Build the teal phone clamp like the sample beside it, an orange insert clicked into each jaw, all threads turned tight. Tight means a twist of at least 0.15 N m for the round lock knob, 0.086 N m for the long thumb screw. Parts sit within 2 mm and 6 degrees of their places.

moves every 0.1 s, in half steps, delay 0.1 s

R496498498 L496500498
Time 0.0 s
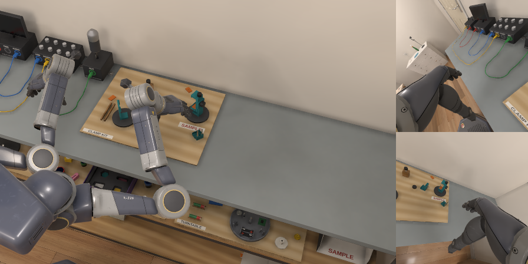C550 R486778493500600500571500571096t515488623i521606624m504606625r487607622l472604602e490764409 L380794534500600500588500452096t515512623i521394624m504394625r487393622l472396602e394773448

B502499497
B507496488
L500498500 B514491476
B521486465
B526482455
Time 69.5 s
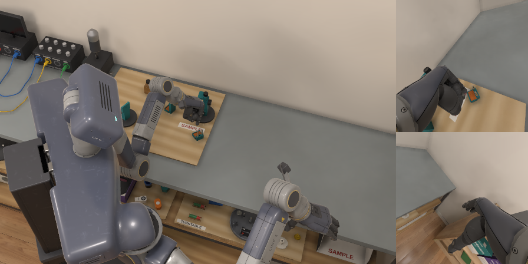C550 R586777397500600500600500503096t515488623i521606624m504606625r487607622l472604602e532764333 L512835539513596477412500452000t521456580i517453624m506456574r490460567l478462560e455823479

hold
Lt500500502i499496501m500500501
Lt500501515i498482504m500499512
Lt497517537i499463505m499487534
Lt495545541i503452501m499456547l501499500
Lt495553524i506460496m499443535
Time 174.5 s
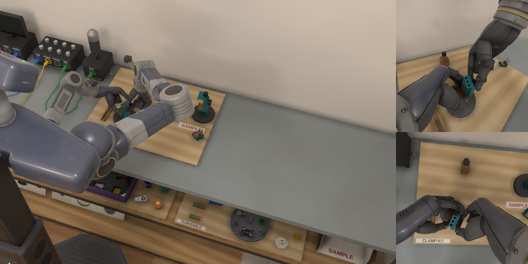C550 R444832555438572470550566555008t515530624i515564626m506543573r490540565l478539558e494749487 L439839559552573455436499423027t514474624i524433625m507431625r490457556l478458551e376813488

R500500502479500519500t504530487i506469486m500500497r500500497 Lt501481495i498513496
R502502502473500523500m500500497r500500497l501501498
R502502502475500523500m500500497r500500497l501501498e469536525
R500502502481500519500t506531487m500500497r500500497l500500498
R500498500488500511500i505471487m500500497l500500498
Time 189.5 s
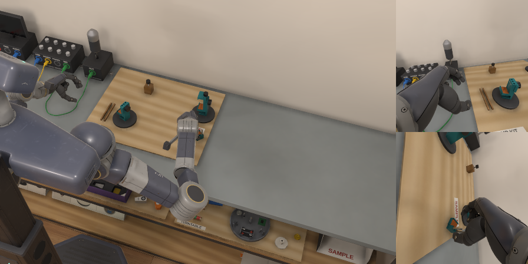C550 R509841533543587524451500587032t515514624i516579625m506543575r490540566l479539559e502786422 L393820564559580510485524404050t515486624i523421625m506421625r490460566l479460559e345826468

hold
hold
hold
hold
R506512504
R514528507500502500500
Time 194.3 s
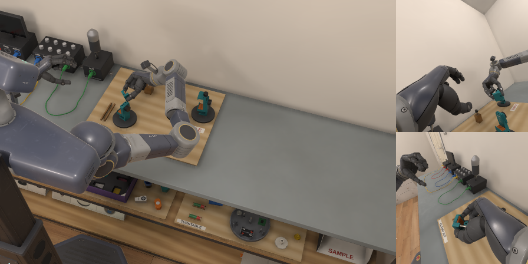C550 R445811554439570463457510590018t515524624i515568625m507545563r490542556l478542551e497778473 L393791561590543510463586464059t515490624i523417625m506416625r490460566l479460559e360822483

R413470522476504541500e458520542
R411470522476504541500e454524538
R411470522474506543500e449528534
R411472522474506543500e447530530
R421476518478504539500
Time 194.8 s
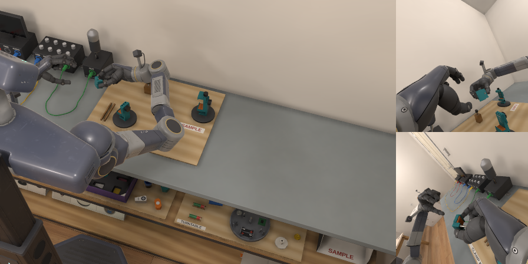C550 R417800561415523453455515588018t515524624i515568625m507545563r490542556l478542551e485785484 L393791561590543510463586464059t515490624i523417625m506416625r490460566l479460559e360822483

R438480513483504529500
R462486506489504519500
R486494501
R498498498
hold
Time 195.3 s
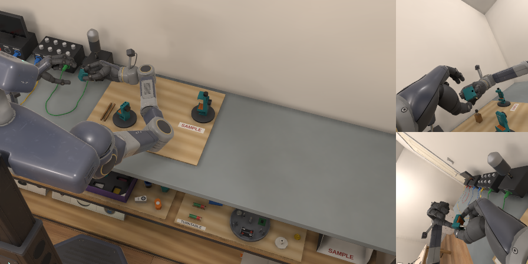C550 R405796564411500454455516588018t515524624i515568625m507545563r490542556l478542551e476790488 L393791561590543510463586464059t515490624i523417625m506416625r490460566l479460559e360822483

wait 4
R500498496
hold
hold
L518506501t500494500i500505500m500504500
L536514502500502498500m500505500e512496493
Rt500517496i503483495r500501500 L538516502t500494500i500505500m500505500
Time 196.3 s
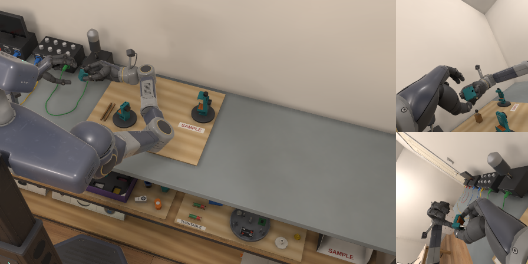C550 R405796564411501454455516588018t515524624i515568625m507545563r490542556l478542551e476790488 L395792561590543510463586464057t515489624i523418625m506417625r490460566l479460559e360822482

L532514501t500496500i500504500m500505500
L518508499t500496500i500504500m500505500
Lt500496500i500504500m500505500
Li500504500m500505500
Lt500497500i500504500m500505500
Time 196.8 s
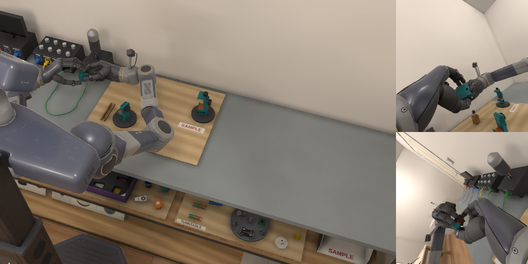C550 R405796564411501454455516588018t514524624i515568625m507545563r490543556l478542551e476790488 L402795562590542509463586464042t515482624i523425625m506425625r490460566l479460559e361821480

Lt500496500i500504500m500505500
Li500503500m501500500
Lt500501500i500503500m500499500
Rt503517496 Lt500499500i500499501m500501500
Lt500492499i500502500m500505499r500500499l500500499
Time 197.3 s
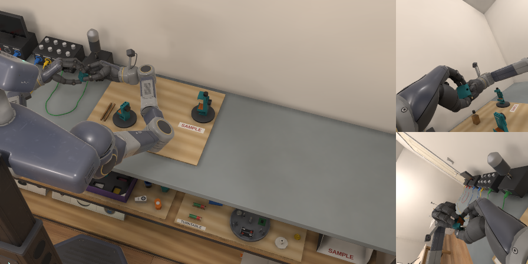C550 R405796564411501454455516588018t513524624i515568625m507545563r490543556l478542551e476790487 L402795562590542509463586464035t515479624i524430625m506428625r490460566l479460559e361821481

Lt501486498i499505499m500508498r500500497l500500497
Lt501486497i499507498m500508497
Lt501485496i499508498m500510497r500500497l501500497
Lr500500497
Lt501485496l501499498
Rt501513497i502487497 Lt501484496m499510497r500500497l500500498
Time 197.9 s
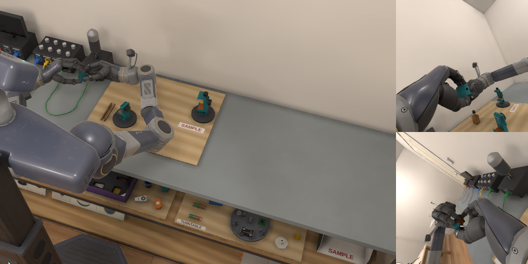C550 R405796564411501454455516588018t515524624i515568625m507545563r490543556l478542551e476790488 L402795562590542509463586464030t516476624i523431625m507430625r490460561l479460555e361821481

Rt500505499i500496499 Li499508498l500500498
Rt500499500i500501500 Lr500499497l500500498
Rt500498500i500502500 Ll500499498
Rt500497500i500503500
Rt500496500i500503500 Lt500483496m500510497r500499498l500499499
Rt500494500i500507500m500499505r500498504l500498504
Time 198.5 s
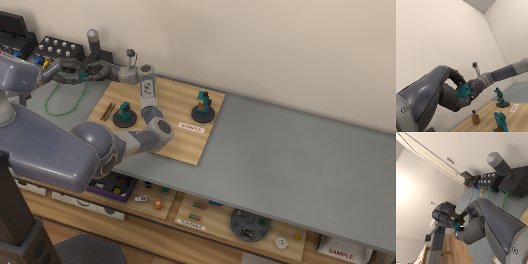C550 R405796564411501454455516588023t515521624i515572625m507545563r490543556l478542551e476790488 L402795562590542509463586464030t516476624i523431625m506430625r490459557l478459552e361821481

Rm500498507r500499503l500499503
Rm500498507r500498506l501498506 Lr499499499
Rm500500506r500500504l501500503
Rm500500504r500500504l500500503
Rm500500503r500500502l500500502
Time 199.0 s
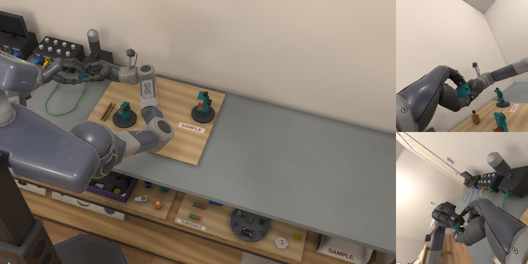C550 R405796564411501454455516588030t514515624i515578625m507543572r490541562l479540556e476790488 L402795562590542509463586464030t516476624i523431625m506430625r490458556l478459551e361821480

Rr500500502
R510498504r500500502
R525498511l500500501 L502498496500500502500
R541498518r500499501 L514498495494498510500
R557500522500504496500 L528496497489494519500
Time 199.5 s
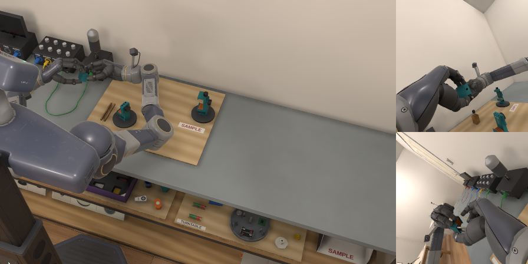C550 R408796565411501454455516588030t514515624i515578625m507543574r490541565l478540558e476789489 L402795562590543509463586464030t516476624i523431625m506430625r489458556l478459551e361821480

R579504519497518484500l501499501e536478488 L544494496481490531500
R599506512495530474500e564482457 L560492491476486541500
R606506505493536470500e570482445 L566492491474484543500
R604506505493538470500e564478445 L564494493474484543500
R600508508493538468500e556472449 L562500495472484545500
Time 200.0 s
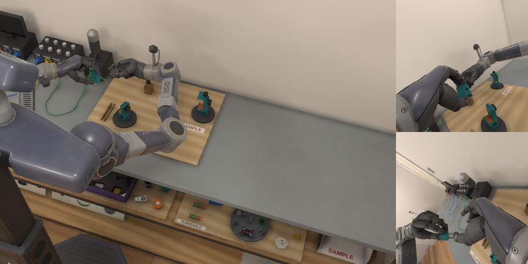C550 R434798571405517475481527594030t514515624i515578625m507543574r490540566l479539560e487784482 L416795560569573506443559443030t516476624i523431625m506430625r489458556l478459551e367819482

R599508510493538468500e548468456 L560508497472484545500
R598508508493538468500e542464460 L560524499472484545500
R594508508493536470500e537458466 L560542497474484543500
R576504507493528476500e523468479 L556558496478486541500
R552502504495520482500e515474485 L546568498480488535500
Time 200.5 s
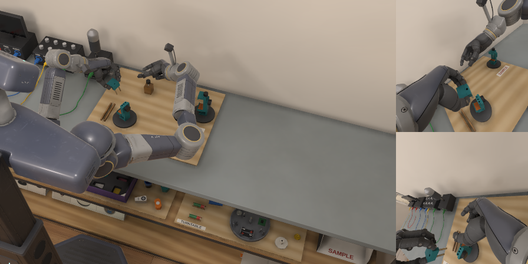C550 R462802575410544507523533591030t514515624i515578625m507543574r490540566l479539560e501775469 L433802559533594490437514424030t516476624i523431625m506430625r489458556l478459551e382809488

R522500501498510490500e508484494 L524554499489492521500
R504498500500504496500 L504534500
R496498498 L496516498t499483496r500499500
hold
hold
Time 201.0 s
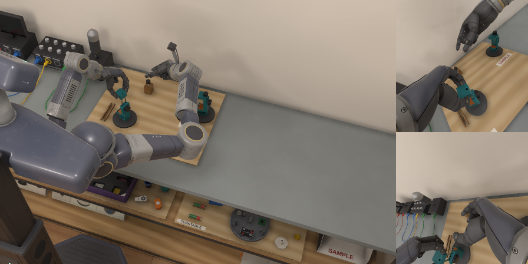C550 R467802576414549512532533589030t514515624i515578625m507543574r490540566l479539560e503771467 L437813559521597485439500421030t515476624i523431625m506430625r490457556l478459551e384807488

hold
hold
L496498500
hold
hold
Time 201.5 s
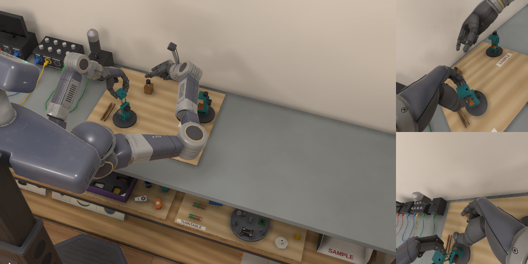C550 R467803576414549512532533589030t514515624i515578625m507543574r490540566l479539560e503771467 L438813559521597485439501421030t514476624i523432625m506430625r490457556l478459551e384807488

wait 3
R496498500
R494498500
hold
hold
Lt501483496i500506499
hold
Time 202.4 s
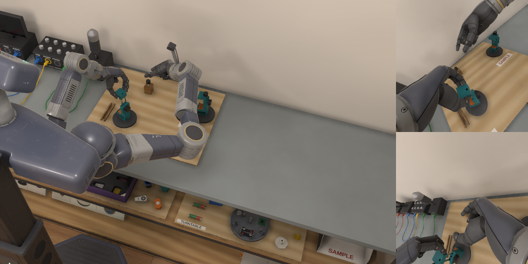C550 R467802576414549512532533589030t514515624i515578625m507543574r490540566l479539560e503771467 L437813559521597485439501421030t514476624i523432625m506430625r490457556l478459551e384807488

L498502498
L498506498500498504500
L498508498
L500504496
hold
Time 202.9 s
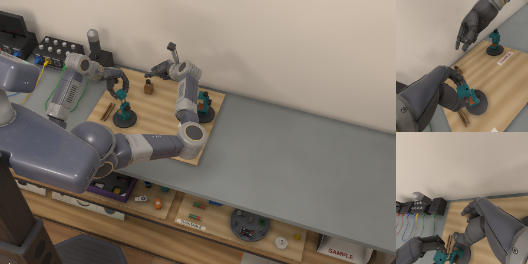C550 R467802576414549512532533589030t514515624i515578625m507543574r490540566l479539560e503771467 L437815559519597485440500420030t515476624i524432625m506430625r490457556l478459551e384808488

L500500500
L498500502
L496500502
L494500500
L494500498
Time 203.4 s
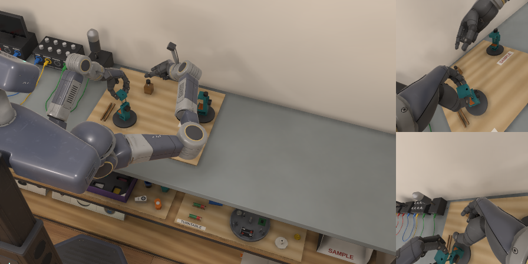C550 R467802576414549512532533589030t514515624i515578625m507543574r490540566l479539560e503771467 L438815559519597485440500420030t515476624i524432625m506430625r490457556l478459551e384808488

L494502496
L496502494
L500500494
hold
L500500498
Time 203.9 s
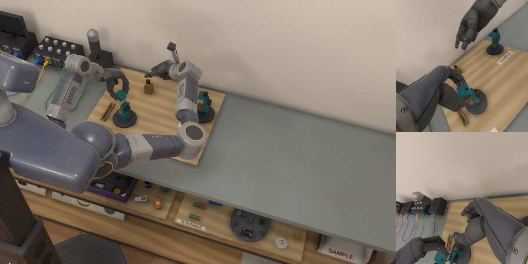C550 R467803576414549512532533589030t514515624i515578625m507543574r490540566l479539560e503771467 L437816559519597485440500420030t515476624i524432625m506430625r490457556l478459551e384808487

L500500502t502483496
hold
L496500500
hold
L496500498
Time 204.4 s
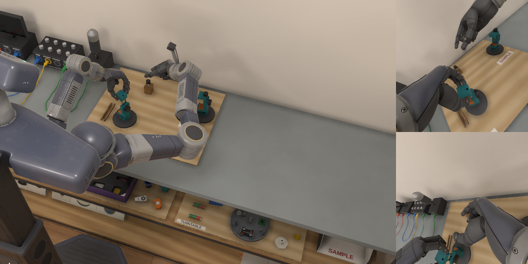C550 R467802576414549512532533589030t514515624i515578625m507543574r490540566l479539560e503771467 L438816559519597485440499420030t516476624i524432625m506430625r490457556l478459551e384808488

hold
hold
hold
hold
L498508498
L498518498
